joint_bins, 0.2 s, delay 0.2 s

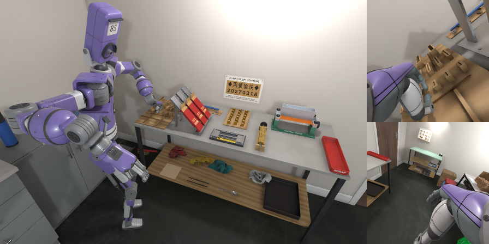R joints 95 136 -78 105 103 -56 14, 176 -617 371, 17 19 -97, 76 -65 1, 88, tips 15 -5 124, 24 98 126, 6 98 125, -10 40 66. L joints 80 61 -121 115 20 -87 135, 340 369 45, -1 17 -98, -57 -81 -14, 4, tips 17 -33 106, 18 -61 108, 6 -43 74, -10 -40 66. Torso joints 520. Base. Camera 254 -1124 881, 17 83 -54, 98 -20 -1

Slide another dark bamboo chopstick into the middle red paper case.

128 128 128 128 128 128 128 234 128 128 128 128 128 128 128 128 128 128 128 128 127 127 128 127 128 128 129 12 128 128 128 128 128 128 128 128 128 128 128 128 128 128 128 128
